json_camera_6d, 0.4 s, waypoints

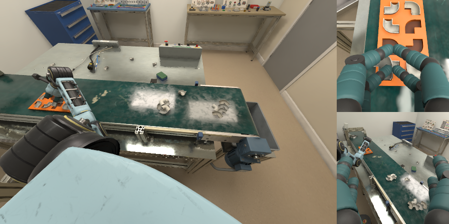R 342 -61 75, -76 -43 50, 63 -69 37, 112, tips 19 -66 131, 19 66 131, -19 66 131, -19 -66 131. L -626 -86 623, -72 35 61, 9 -82 57, 0, tips 19 7 131, 19 -6 130, -19 -8 131, -19 6 130. Base. Head 30 55. Camera 560, 0 -57 -82
{"right": {"position": [0.342, -0.061, 0.075], "rotation": [-0.183, -0.589, -0.787, 0.628, -0.686, 0.367], "gripper": 0.112, "thumb": [0.019, -0.066, 0.131], "index": [0.019, 0.066, 0.131], "middle": [-0.019, 0.066, 0.131], "ring": [-0.019, -0.066, 0.131]}, "left": {"position": [-0.626, -0.086, 0.623], "rotation": [-0.693, -0.463, -0.552, 0.089, -0.816, 0.572], "gripper": 0.000, "thumb": [0.019, 0.007, 0.131], "index": [0.019, -0.006, 0.130], "middle": [-0.019, -0.008, 0.131], "ring": [-0.019, 0.006, 0.130]}, "base": [0.000, 0.000, 0.000], "head": [0.523, 0.960]}

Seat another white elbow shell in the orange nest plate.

{"right": {"position": [0.342, -0.062, 0.076], "rotation": [-0.183, -0.589, -0.787, 0.628, -0.686, 0.367], "gripper": 0.112, "thumb": [0.019, -0.066, 0.131], "index": [0.019, 0.066, 0.131], "middle": [-0.019, 0.066, 0.131], "ring": [-0.019, -0.066, 0.131]}, "left": {"position": [-0.626, -0.086, 0.624], "rotation": [-0.694, -0.463, -0.552, 0.089, -0.815, 0.572], "gripper": 0.000, "thumb": [0.019, 0.005, 0.131], "index": [0.019, -0.003, 0.129], "middle": [-0.019, -0.004, 0.129], "ring": [-0.019, 0.003, 0.129]}, "base": [-0.006, 0.016, 0.000], "head": [0.525, 0.959]}
